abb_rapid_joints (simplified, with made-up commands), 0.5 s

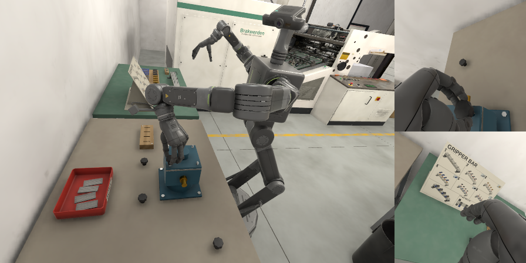R joints 123 91 -86 125 -90 91 -146, 332 -385 365, 0 0 -100, 100 0 0, 96, tips 15 -12 123, 21 106 124, 4 106 125, -13 107 122, -28 104 102. L joints 110 53 -120 86 91 -112 160, 421 438 192, 0 0 -100, 68 -73 0, 23, tips 15 -28 124, 23 -66 125, 6 -66 125, -10 -42 56, -22 -42 51. Torso joints 391. Base. Camera 373 945 641, -5 -84 -54, -99 -2 13
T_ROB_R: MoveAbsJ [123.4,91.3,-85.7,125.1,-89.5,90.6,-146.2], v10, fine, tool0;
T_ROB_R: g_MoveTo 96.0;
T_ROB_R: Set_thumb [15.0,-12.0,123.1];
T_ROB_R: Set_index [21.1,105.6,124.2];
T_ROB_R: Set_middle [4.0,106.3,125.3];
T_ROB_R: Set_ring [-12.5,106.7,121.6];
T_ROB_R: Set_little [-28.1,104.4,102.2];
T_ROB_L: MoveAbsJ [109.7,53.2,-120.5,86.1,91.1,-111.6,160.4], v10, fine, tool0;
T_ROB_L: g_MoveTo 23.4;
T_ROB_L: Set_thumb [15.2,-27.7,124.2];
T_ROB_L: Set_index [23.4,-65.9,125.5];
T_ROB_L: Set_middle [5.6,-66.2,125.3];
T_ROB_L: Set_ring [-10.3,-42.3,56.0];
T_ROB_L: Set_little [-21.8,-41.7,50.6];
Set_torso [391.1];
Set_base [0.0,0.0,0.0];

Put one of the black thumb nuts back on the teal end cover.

T_ROB_L: MoveAbsJ [108.8,53.3,-120.5,86.3,90.7,-110.8,160.8], v20, fine, tool0;
T_ROB_L: g_MoveTo 8.4;
T_ROB_L: Set_thumb [17.2,-48.3,117.1];
T_ROB_L: Set_index [21.9,-55.0,122.4];
T_ROB_L: Set_middle [5.3,-55.2,121.3];
T_ROB_L: Set_ring [-10.5,-42.6,55.9];
T_ROB_L: Set_little [-21.1,-40.9,51.0];
Set_base [-0.1,-0.1,0.0];
